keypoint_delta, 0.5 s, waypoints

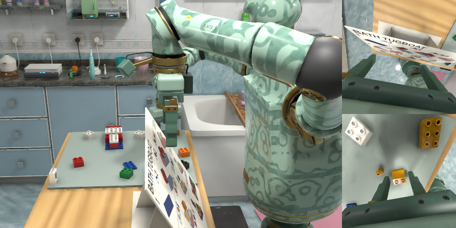R -19 582 1308, 0 100 0, 87 0 49, 46. L -2 305 731, 1 100 0, -7 1 100, 110. Base. Camera 619, 0 35 94, 100 0 0

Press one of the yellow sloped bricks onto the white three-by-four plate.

R500507500522501512477500486 L500500500 B500500500
